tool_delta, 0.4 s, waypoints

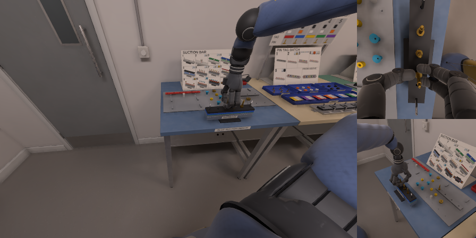R 261 356 559, 1 100 0, 9 -1 -100, 1, tips 0 -13 158, 15 9 159, -15 11 159. Base. Camera 427, 0 63 78, 100 0 0

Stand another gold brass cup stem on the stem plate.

R501500502500500500499t500502499i500498499m500498499 B500500500
